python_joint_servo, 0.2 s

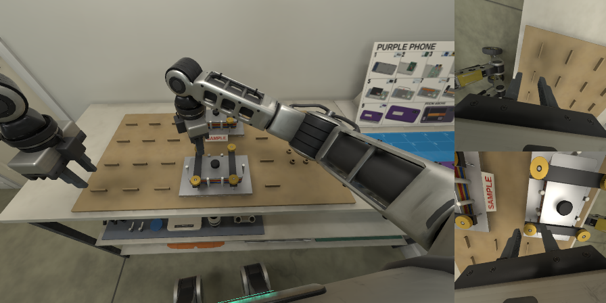R joints 64 4 -63 77 58 -105 139, 468 15 95, 0 0 -100, -98 -22 0, 39. L joints 92 67 -96 118 88 -86 -47, 383 278 133, 1 0 -100, 99 -14 1, 33. Torso joints 366. Base. Head -10 50. Camera 116 -13 474, 63 -11 -76, -17 -99 0
right.servo_j([1.119, 0.069, -1.106, 1.340, 1.012, -1.841, 2.435])
right.gripper.move(0.039)
left.servo_j([1.612, 1.167, -1.682, 2.057, 1.543, -1.497, -0.820])
left.gripper.move(0.033)
torso.move(0.366)
base.move(0.000, 0.000, 0.000)
head.move(-0.169, 0.871)

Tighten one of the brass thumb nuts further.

right.servo_j([1.205, 0.104, -1.195, 1.362, 1.132, -1.800, 2.043])
